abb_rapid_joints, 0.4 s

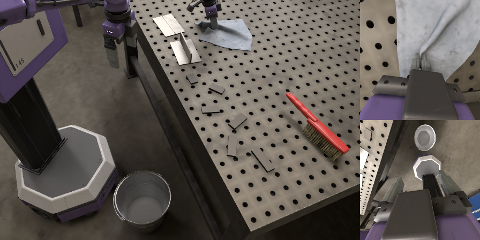R joints 141 2 64 85 116 94 -143, 418 67 1075, 0 0 -100, 0 -100 0, 94. L joints 110 27 -39 57 63 -50 -31, 543 666 819, 30 13 -95, 41 -91 1, 8. Torso joints 693. Camera 814 -529 1683, -19 57 -80, 92 38 5
T_ROB_R: MoveAbsJ [141.0,1.5,63.5,85.3,116.1,94.0,-143.1], vmax, fine, tool0;
T_ROB_R: g_MoveTo 94.0;
T_ROB_L: MoveAbsJ [110.2,27.4,-39.2,57.3,62.9,-50.4,-31.2], vmax, fine, tool0;
T_ROB_L: g_MoveTo 7.9;
Set_torso [693.3];

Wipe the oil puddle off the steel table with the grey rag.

T_ROB_R: MoveAbsJ [140.9,1.4,63.5,85.2,116.0,94.1,-143.1], vmax, fine, tool0;
T_ROB_L: MoveAbsJ [115.8,32.1,-40.7,64.1,62.1,-47.7,-40.8], vmax, fine, tool0;
T_ROB_L: g_MoveTo 6.9;
